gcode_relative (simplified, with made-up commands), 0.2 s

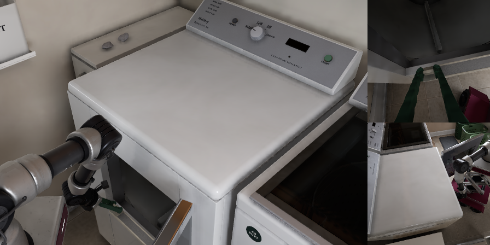R 232 490 473, 45 38 -81, 65 -76 0, 27. Camera 450 -563 1763, 4 77 -63, 100 -6 0

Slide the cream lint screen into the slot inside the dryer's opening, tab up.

G91 G1 X26.7 Y22.5 Z-12.3 A0.1 B-0.1 C0.3 S0.0
